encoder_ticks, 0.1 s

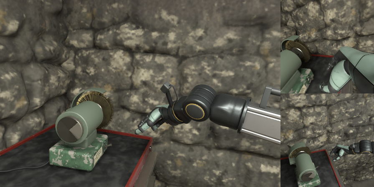R joints -73 96 70 147 -27 -44 94, 325 757 1094, -8 73 -68, 99 10 0, 21, tips 15 22 124, 15 71 125, 6 44 75, -10 40 66. Torso joints 651. Camera -298 611 1344, 95 23 -21, 25 -96 7
1221,3136,70,147,1736,1545,3119,21,15,22,124,15,71,125,6,44,75,-10,40,66,651

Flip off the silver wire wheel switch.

1215,3121,80,156,1723,1555,3136,21,15,22,124,15,72,125,6,44,75,-10,40,67,651
